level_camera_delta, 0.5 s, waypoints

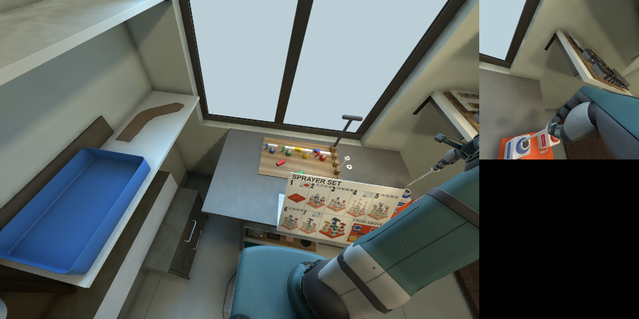R 728 528 381, 0 100 0, 84 0 55, 0, tips 15 36 124, 17 55 125, 7 45 63. Base. Camera 855, 0 79 61, 100 0 0

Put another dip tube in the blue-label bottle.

R508504489500503500500t501509497i502491497m500500500
